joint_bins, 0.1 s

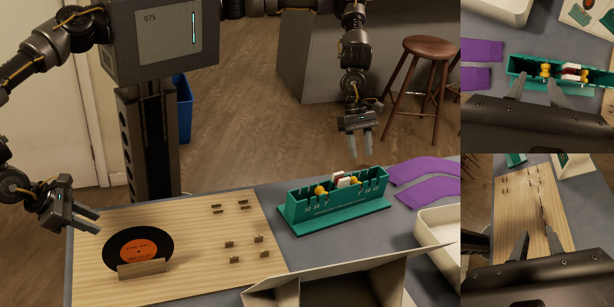R joints 59 65 -52 83 -74 25 -146, 537 -410 202, 21 67 -71, 95 -30 -1, 34. L joints 101 53 -122 100 -38 -15 -61, 630 374 166, 53 -12 -84, -22 -98 0, 43. Torso joints 767. Base. Camera 1293 -547 956, -66 44 -61, 54 84 3

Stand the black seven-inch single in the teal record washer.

131 126 121 122 131 129 125 79 132 140 127 124 134 141 109 99 128 128 128 128
